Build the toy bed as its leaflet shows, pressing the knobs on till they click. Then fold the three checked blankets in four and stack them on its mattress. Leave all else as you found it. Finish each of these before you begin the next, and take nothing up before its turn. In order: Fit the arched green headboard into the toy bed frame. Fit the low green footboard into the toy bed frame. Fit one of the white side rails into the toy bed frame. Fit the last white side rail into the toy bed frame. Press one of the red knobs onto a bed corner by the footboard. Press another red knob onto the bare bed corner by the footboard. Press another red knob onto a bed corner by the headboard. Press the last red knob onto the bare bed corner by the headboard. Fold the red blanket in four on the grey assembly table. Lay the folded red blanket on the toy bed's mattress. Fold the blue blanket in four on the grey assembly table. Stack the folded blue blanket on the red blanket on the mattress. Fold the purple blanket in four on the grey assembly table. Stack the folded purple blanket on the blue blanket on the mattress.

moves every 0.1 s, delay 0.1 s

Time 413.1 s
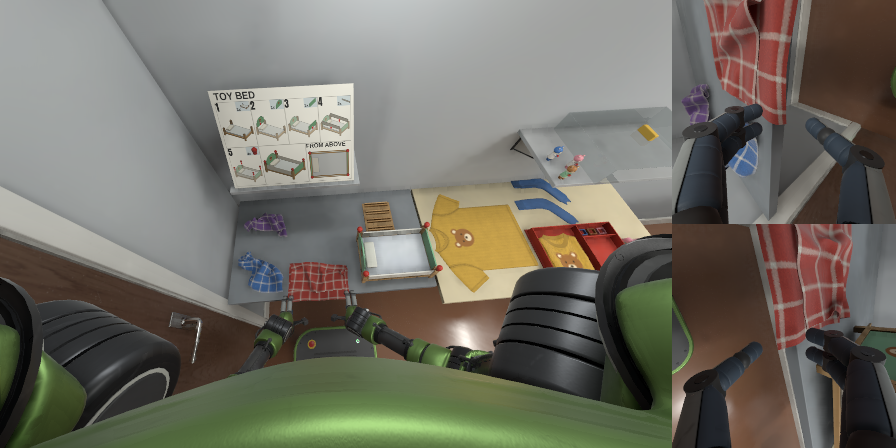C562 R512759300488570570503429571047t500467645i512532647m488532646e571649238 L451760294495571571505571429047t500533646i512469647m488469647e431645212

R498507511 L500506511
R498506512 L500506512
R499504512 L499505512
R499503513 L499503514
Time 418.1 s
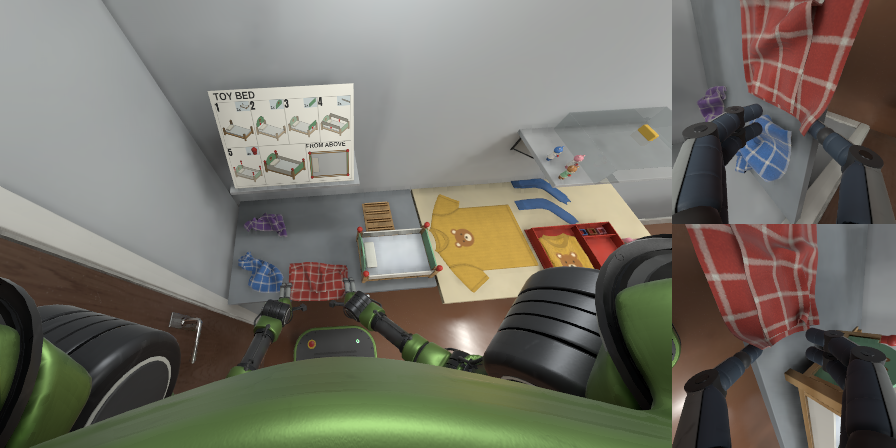C562 R510751310488570570503429571047t500467646i512532647m488531646e568649235 L450751305495571571505571429047t500532646i512469647m488469647e436646212

R500503499t500505500i500495500 L500503499t500495500i500505500m500505500
R500503499t500506500i500495500m500495500 Lt500494500i500505500m500505500
R500503498t500506500i500495500m500495500 L500503499t500494500i500505500m500505500
R499503498t500506500i500495500m500495500 L500503499t500494500i500505500m500505500
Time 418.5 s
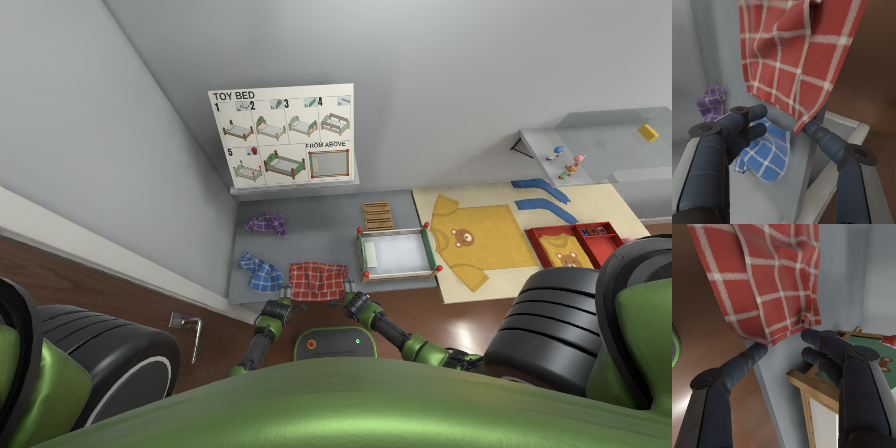C562 R510752310488570570503429571035t500474646i512526647m488526646e568649235 L450752305495571571505571429034t500526646i512474647m488474647e436646212

R499503498t500506500i500495500m500495500 L500504498t500494500i500505500m500505500
R499503498t500506500i500495500m500495500 L500504498t500494500i500505500m500505500
R500503498t500506500i500495500m500495500 L501504498t500494500i500505500m500505500
R500503498t500506500i500495500m500495500 L501503499t500494500i500505500m500505500
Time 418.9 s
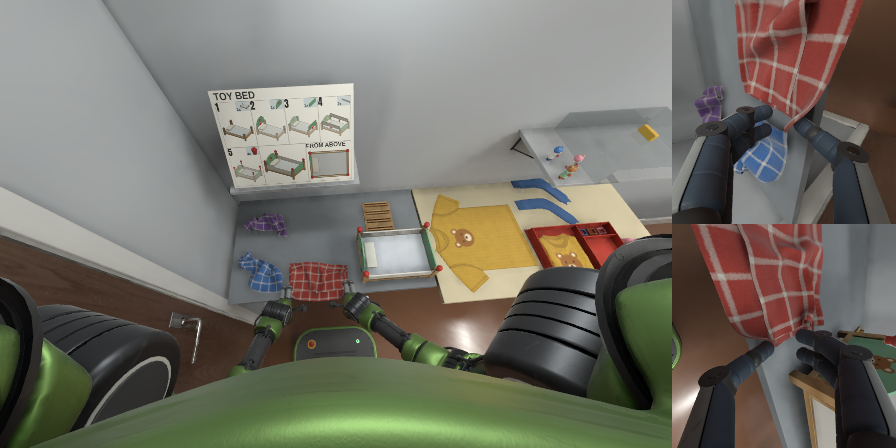C562 R510753309488570570503429571022t500481646i512520647m488520646e568649236 L450753304495571571505571429021t500518646i512480647m488480647e436646213

R500503498t500506500i500495500m500495500 L501503499t500494500i500505500m500505500
R500503498t500506500i500495500m500495500 L500503498t500494500i500505500m500505500
R500503497t500506500i500495500m500495500 L500503497t500494500i500505500m500505500
R500503497t500506500i500495500m500495500 L500503496t500494500i500505500m500505500
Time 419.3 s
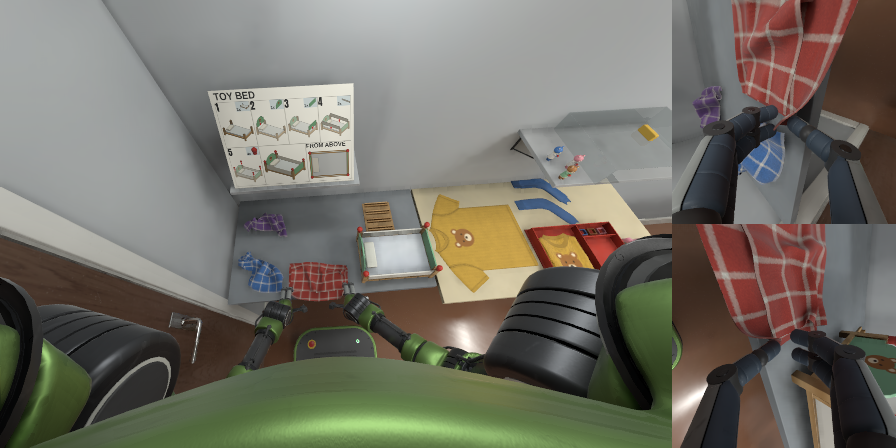C562 R510754309488570570503429571009t500488646i512515647m488515647e568649236 L450754304495571571505571429009t500511646i512486647m488486647e436646213

R499503497t500506500i500495500m500495500 L500503496t500494500i500505500m500505500
R499503497t500506500i500495500m500495500 L500503496t500494500i500505500m500505500
R500502497t500506500i500495500m500495500 Lt500494500i500505500m500505500
Ri500495500m500495500 Li500505500m500505500
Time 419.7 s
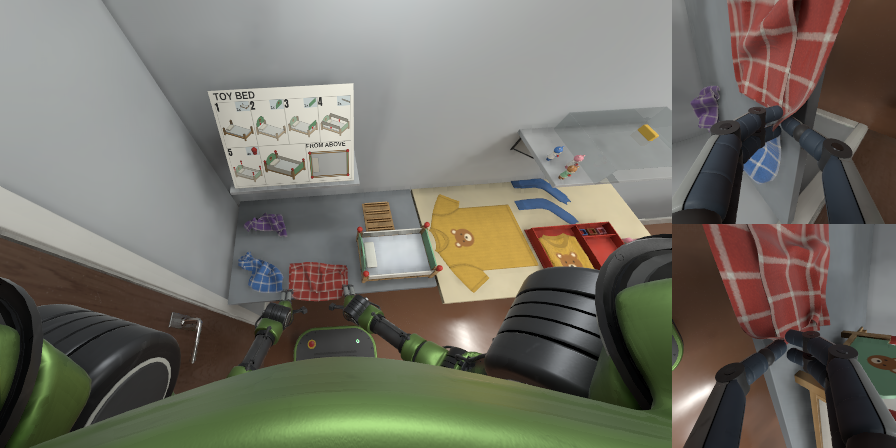C562 R510755308488570570503429571000t500495646i512509647m488509647e568650237 L450755303495571571505571429000t500505646i512491647m488491647e436646213

Ri500495500m500495500 Li500506500m500505500
Ri500494500m500494500 Li500507499m500506500
Ri500493499m500494499 Li500508499m500506500
Rt500505497i500496498m500496498 Lt500493497i500506497m500504498
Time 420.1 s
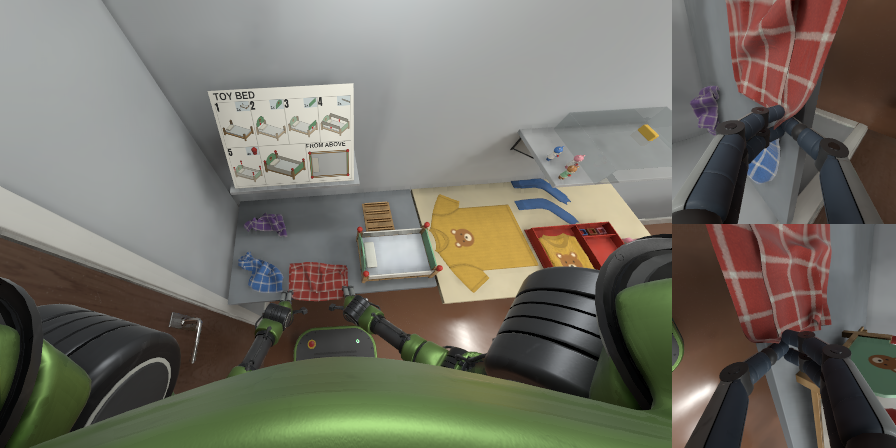C562 R510755308488570570503429571000t500496647i512506648m488506648e568650237 L450755303495571571505571429000t500505647i512492648m488495648e436646213

Rt500512494i500492496m500492496 Lt500487493i500511495m500508495
Rt500517490i500488493m500488493 Lt500481489i500516492m500512493
Rt500518490i500486493m500487493 Lt500481489i500517492m500513493
Lm500512494
hold
Ri500488494
hold
R499498500 L501498500
R499495500 L501495500
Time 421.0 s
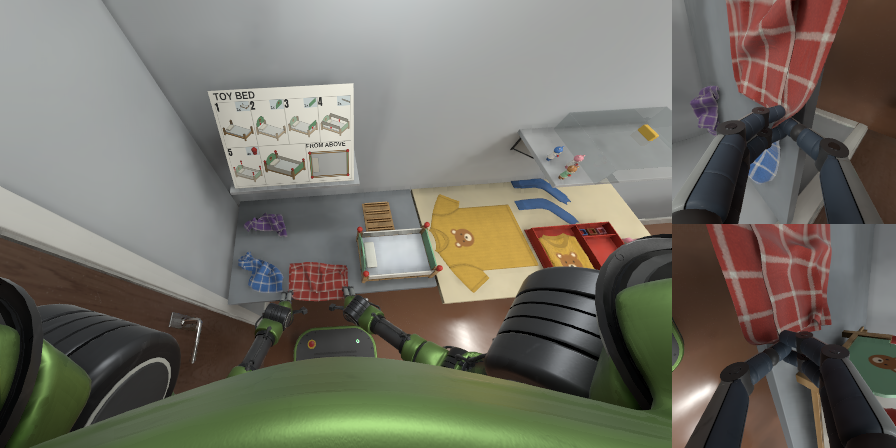C562 R510755308488570570503430571000t500499645i512504646m488504646e568650237 L450755303495571571505571429000t500503646i512493648m488498646e436646213

R499491500 L501491500
R500488500 L500488500
R500484501 L500485500
R500482501 L500482501
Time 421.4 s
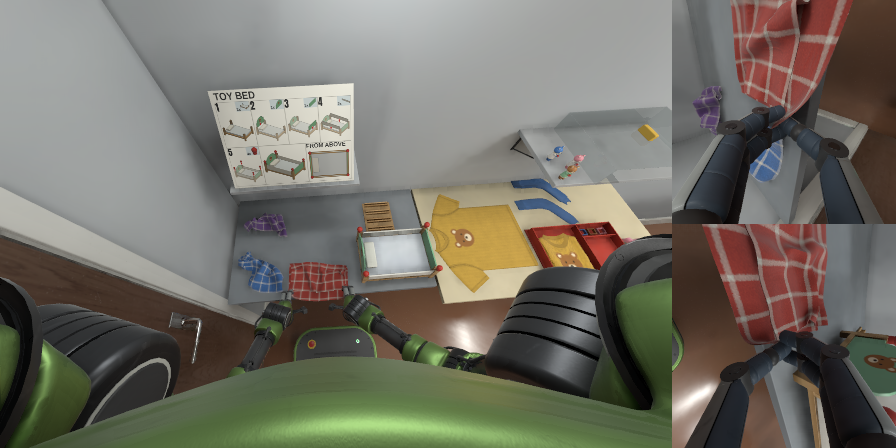C562 R510753308488570570503430571000t500499645i512504646m488504646e569649236 L450753303495571571505571429000t500503646i512493648m488498646e435646212

R499481501 L501481501
R499481501 L501481501
R499483501 L501482501
R500485501t500495500i500501500m500501500 L501484502
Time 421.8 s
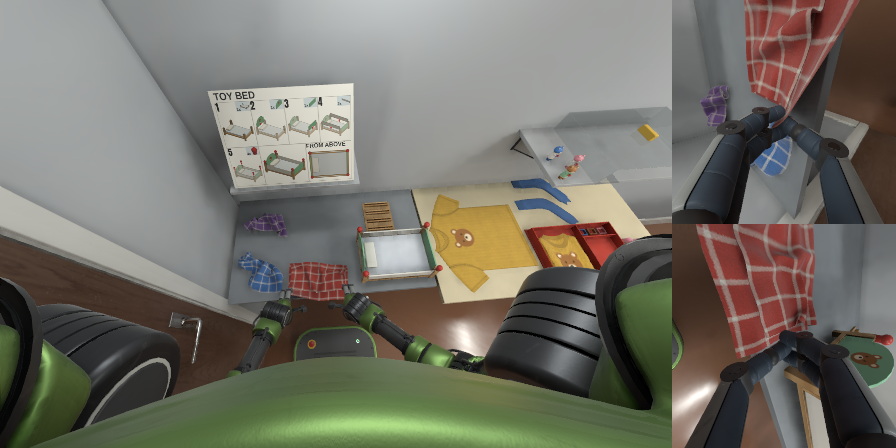C562 R509747308488570570503430571000t500499645i512504646m488504646e571649234 L450748303495571570505571429000t500503646i512493648m488498646e435645209

R500488501 L501487502
R500490501t500495500 L500491501
Rt500500499i500499499m500499499 L500494500
Rt500503499i500498499m500498499
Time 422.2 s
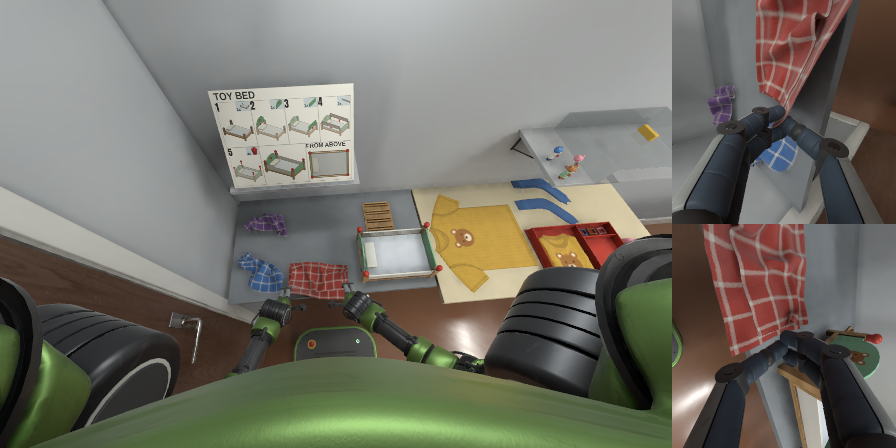C562 R509743308488570570503430571000t500495645i512504646m488504646e572648233 L450743304496571571505571429000t500503646i512493648m488498646e434644207

hold
Ri500498500m500498500
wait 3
Rt500502499
Rt500501500
hold
hold
Rm500499500
Ri500499500
hold
hold
Rt500501500
hold
hold
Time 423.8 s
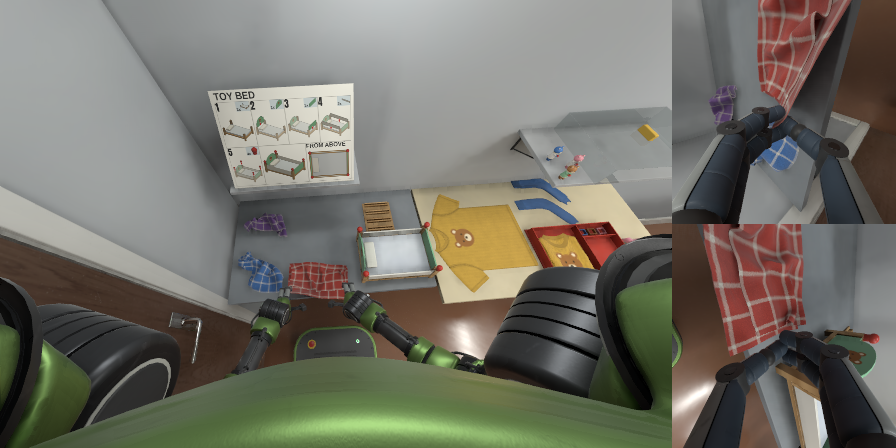C562 R509742309488570570503429571000t500495645i512504647m488504646e572648232 L450743304495571571505571429000t500503646i512493648m488498646e434644207

Ri500500499m500500499
Rt500500499
hold
Rt500501499i500498499m500498499
Rt500503499i500497499m500497499
hold
R499500498t500499500i500502500m500502500
R499501495501500500500t500488501i500512501m500512501
R499503491502500500500t500480501i500520501m500520501
R499505487504500500500t500480500i500519500m500519500
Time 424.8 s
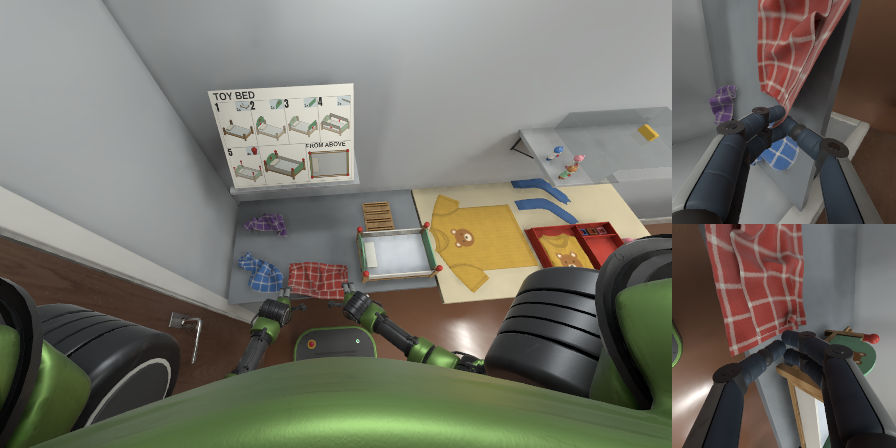C562 R509743308488570571503429571001t500490645i512509647m488509646e573648233 L450743304495571571505571429000t500503646i512493648m488498646e434644207

R498508485506501499500m500513500
R498511483509501498500
R497513483511501497500t500498500
R498514483512501497500
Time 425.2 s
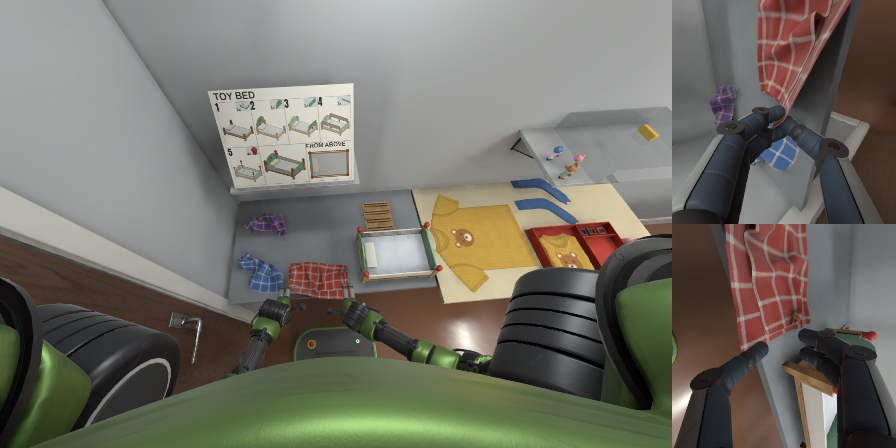C562 R509745304490565575502425566033t500474645i512524646m488524647e575648235 L450743304495571571505571429000t500503646i512493648m488498646e434644207

R498516486510500498500
R499518489
R499519493
R500520495
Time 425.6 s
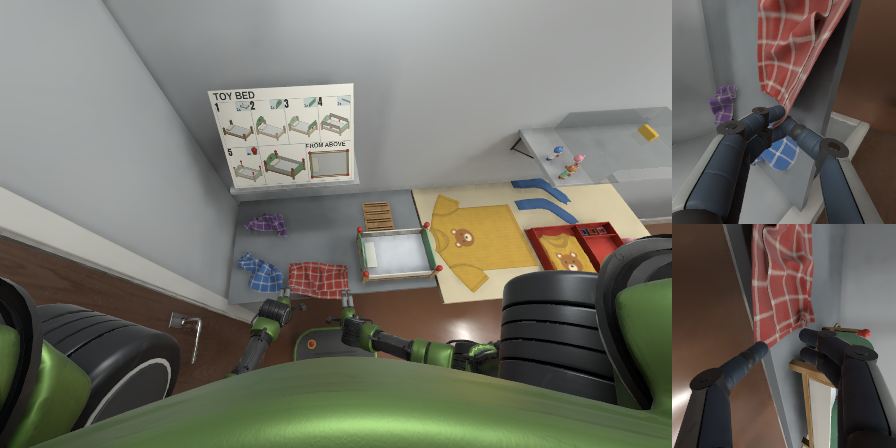C562 R508750300492557581501418558034t500473645i512525646m488525647e576648241 L450743304495571571505571429000t500503646i512493648m488498646e434644207

R500521495
R500521496
R500520498
R500519502
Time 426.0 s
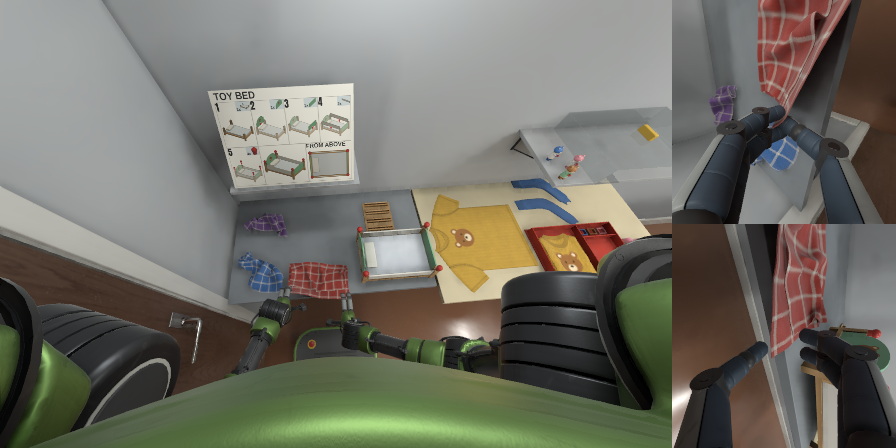C562 R508756298491557582501418557034t500473645i512525646m488525647e572649243 L450743304495571571505571429000t500503646i512493648m488498646e434644207

R500517507
R500515512
R499511516
R499506518
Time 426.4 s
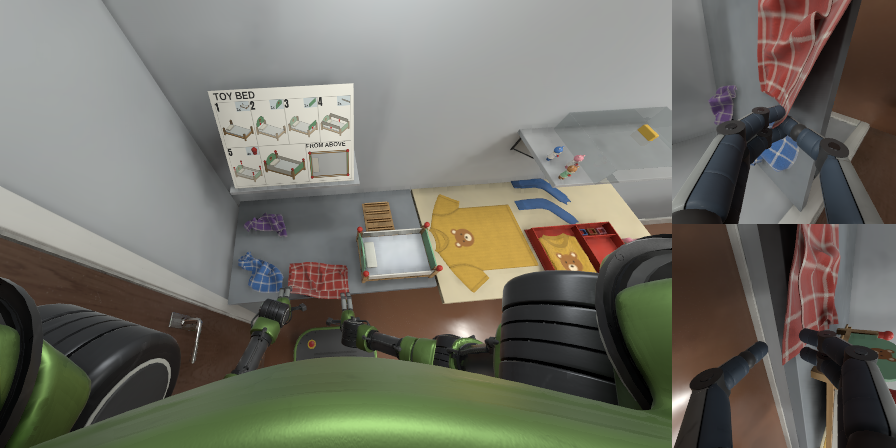C562 R508762301491557582501418557034t500473645i512525646m488525647e567650244 L450743304495571571505571429000t500503646i512493648m488498646e434644207

R499498516
R499490512
R500486506
R500484503
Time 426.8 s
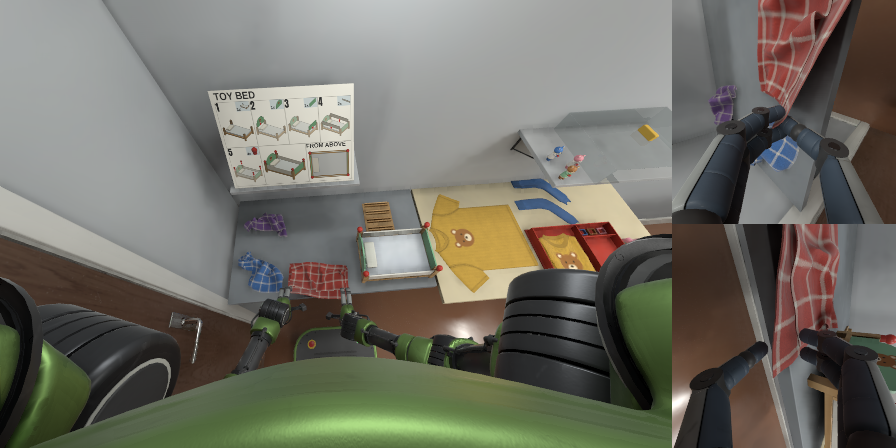C562 R508761305491557581501418558034t500473645i512525646m488525647e564651244 L450743304495571571505571429000t500503646i512493648m488498646e434644207

R500486501
R500489500
R500493500
hold
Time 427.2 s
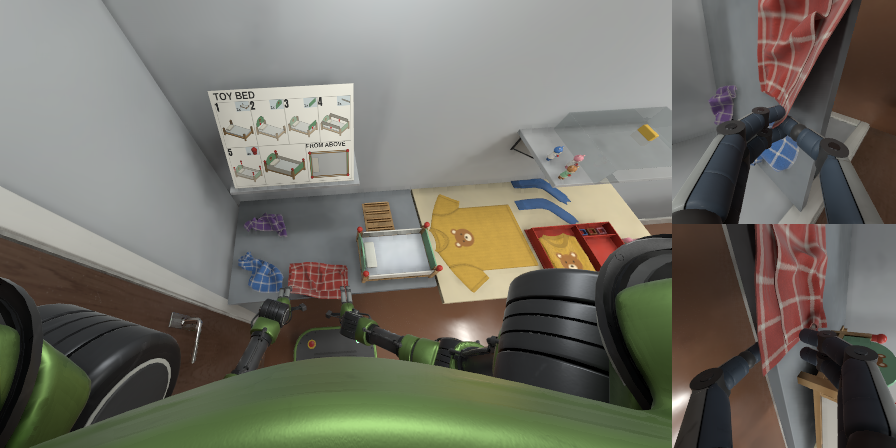C562 R508757306491557581501418558034t500473645i512525646m488525647e567650242 L450743304495571571505571429000t500503646i512493648m488498646e434644207

R500498500
hold
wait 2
R500500499t500505500i500495500m500495500
R500501498
